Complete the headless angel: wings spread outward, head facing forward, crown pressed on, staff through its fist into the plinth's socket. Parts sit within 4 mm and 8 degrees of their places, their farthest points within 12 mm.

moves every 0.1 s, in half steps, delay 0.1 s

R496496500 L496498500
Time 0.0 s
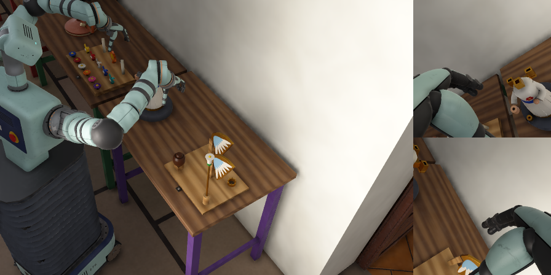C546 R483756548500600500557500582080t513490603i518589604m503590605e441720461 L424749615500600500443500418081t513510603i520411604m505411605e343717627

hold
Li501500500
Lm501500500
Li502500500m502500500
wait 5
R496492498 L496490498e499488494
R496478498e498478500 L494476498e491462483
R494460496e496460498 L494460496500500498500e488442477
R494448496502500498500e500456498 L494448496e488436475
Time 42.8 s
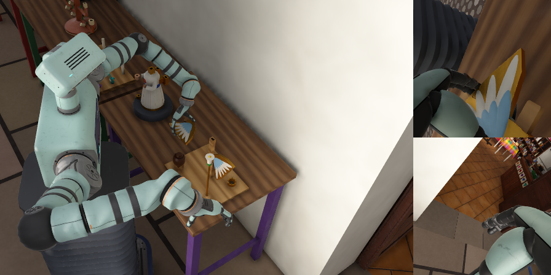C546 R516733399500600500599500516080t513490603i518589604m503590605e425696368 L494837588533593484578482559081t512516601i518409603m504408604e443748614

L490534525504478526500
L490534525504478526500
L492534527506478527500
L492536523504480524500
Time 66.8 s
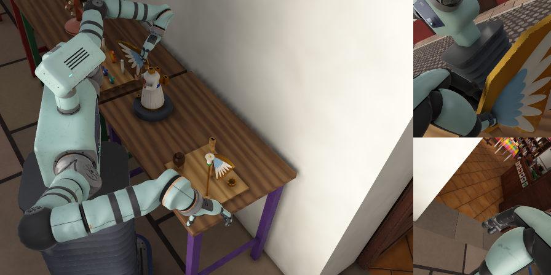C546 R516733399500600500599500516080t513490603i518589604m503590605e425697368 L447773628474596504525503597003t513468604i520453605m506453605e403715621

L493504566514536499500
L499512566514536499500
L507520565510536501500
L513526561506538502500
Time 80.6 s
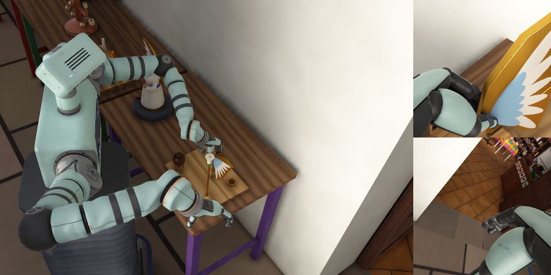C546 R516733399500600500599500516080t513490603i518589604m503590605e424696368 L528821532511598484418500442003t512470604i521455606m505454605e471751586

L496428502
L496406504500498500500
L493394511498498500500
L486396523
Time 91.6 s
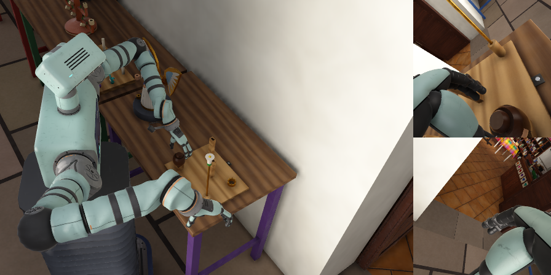C546 R516733399500600500599500516080t513490603i518589604m503590605e425697368 L492827542500600500418500557068t513501605i520421606m506420605e441753614

hold
hold
L498514502t500496500i500504500m500505500
L498532502
L500538502t500496500m500505500
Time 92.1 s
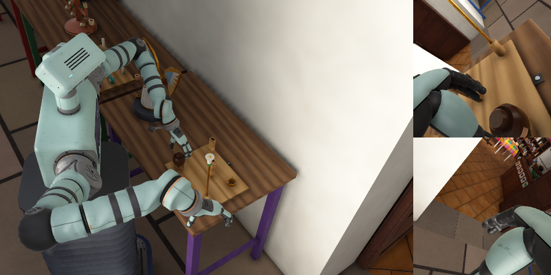C546 R516733399500600500599500516080t513490603i518589604m503590605e425697368 L492829542500600500418500557067t513501605i520421606m506421605e440753614

L498534502t500496500i500504500m500505500
L498524502t500496500i500504500m500505500e502514494
L498514500t500496500i500504500m500505500
Lt500496500i500504500m500505500
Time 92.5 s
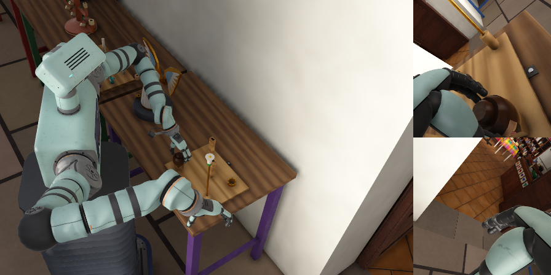C546 R516733399500600500599500516080t513490603i518589604m503590605e425697368 L492836542500600500418500557056t513495605i520427606m506428605e440758613

Lt500496500i500504500m500505500
Lt500496500i500504500m500505500
Lt500501500i500504500m500501500
Li500505500
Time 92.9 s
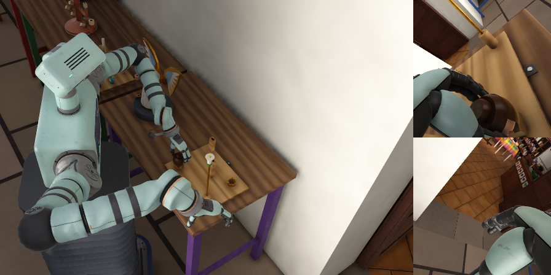C546 R516733399500600500599500516080t513490603i518589604m503590605e425697368 L492837542500600500418500557047t513492605i520432606m506433606e440759613

Li500505500m500499500
Lt500499500i500501500m500501500
Lt500493499i500502499m500503499
Lt500487499i499504499m500506499
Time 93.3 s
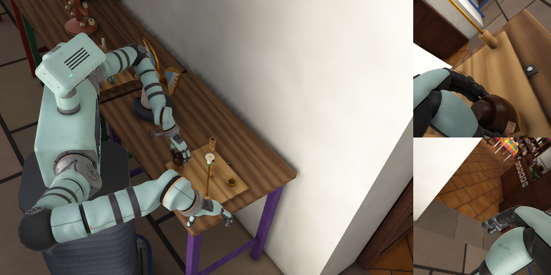C546 R516733399500600500599500516080t513490603i518589604m503590605e425697368 L492837542500600500418500557048t513494605i520434606m506433605e440759613

Lt501485499i499506499m500507498
Lt501487499i499507499
Lt501486499i499509499m499509498
L498494500
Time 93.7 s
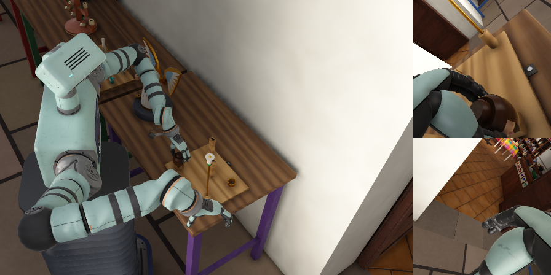C546 R516733399500600500599500516080t513490603i518589604m503590605e425697368 L492837542500600500418500557045t513491604i520434605m506434605e440759613

L498480500m500508499
L498458502
L498432506500498500500
L497412512500494500500
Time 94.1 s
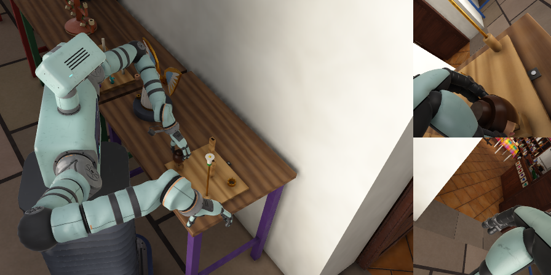C546 R516733399500600500599500516080t513490603i518589604m503590605e425697368 L492831542500600500418500557044t513492605i520435605m506435605e440756614

L501410538498484504500
L505420567495472508500
L504432579495466510500
L501438582497464510500
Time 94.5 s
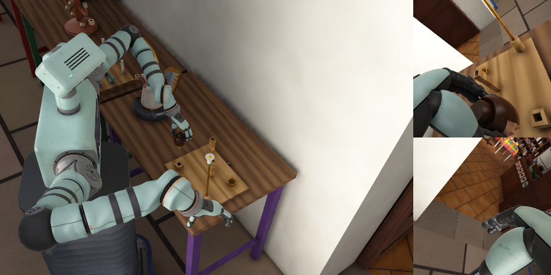C546 R516733399500600500599500516080t513490603i518589604m503590605e425697368 L492813553497600498410498543044t513492605i520435605m506435605e435741619

L497440582499464510500
L491440582499464510500
L487440579501464508500
L483438579503464508500
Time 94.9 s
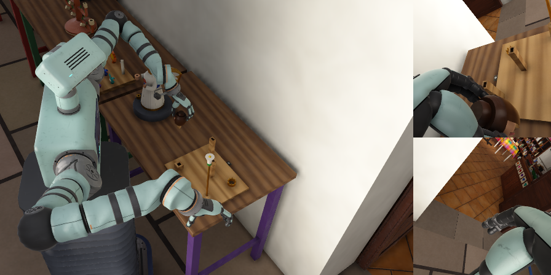C546 R516733399500600500599500516080t513490603i518589604m503590605e425697368 L491800571491599494402492517044t513492605i520435605m506435605e422728622

L479436579503464508500
L473436578505464506500
L469440580506464504500
L465444579506464504500
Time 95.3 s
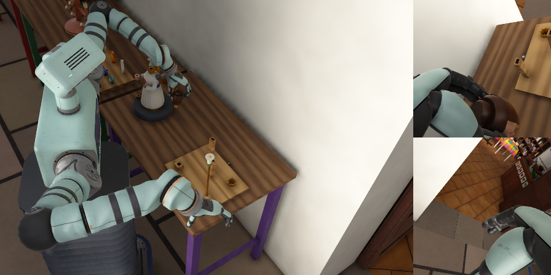C546 R516733399500600500599500516080t513490603i518589604m503590605e425697368 L486787588487599494402486489044t513492605i520435605m506435605e408718621

L459448579506462504500
L455454579508464503500
L450462576508464499500
L446470576506464497500e436488479
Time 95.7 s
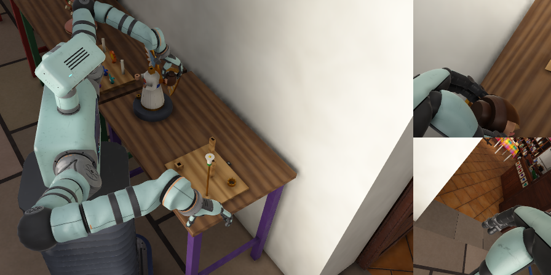C546 R516733399500600500599500516080t513490603i518589604m503590605e425697368 L478776606487599494409486461044t513492605i520435605m506435605e394712618

L446482574506464497500
L448490572506464497500
L452496572506464497500
L454500572506464495500
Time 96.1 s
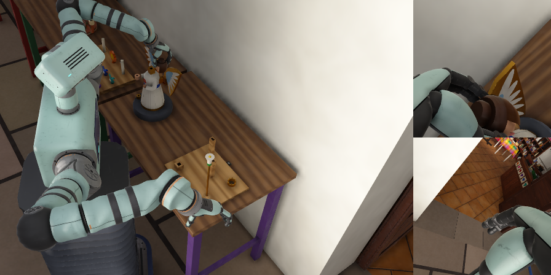C546 R516733399500600500599500516080t513490603i518589604m503590605e425696368 L466773622492600495423491437044t513492605i520435605m506435605e380710614

L456504569508464495500
L457506559508468495500
L460510541506478495500e477498486
L466512523506488495500e479504488
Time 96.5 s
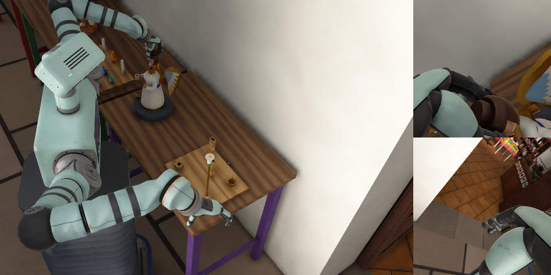C546 R516733399500600500599500516080t513490603i518589604m503590605e425696368 L457775636497600499441497420044t513492605i520435605m506435605e374707610

L481506510
L494500503
hold
hold
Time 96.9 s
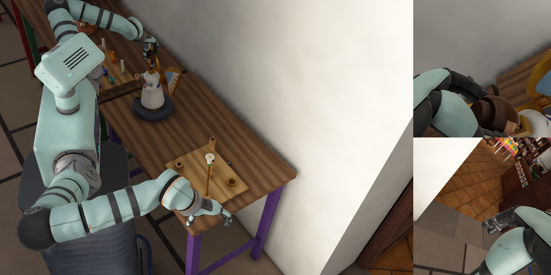C546 R516733399500600500599500516080t513490603i518589604m503590605e425697368 L453777638499600501443500418044t513492605i520435605m506435605e371708608

hold
Lt500485498i500507499
L500498498
hold
